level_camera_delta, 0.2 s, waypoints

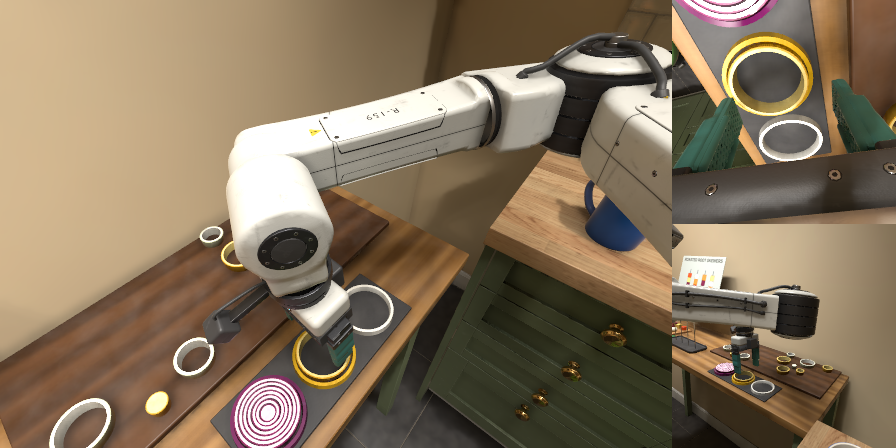R -24 402 220, 10 99 10, -71 0 71, 80. Base. Camera 459, 0 69 72, 100 0 0

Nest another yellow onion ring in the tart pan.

R467488537498500501494 B500500500
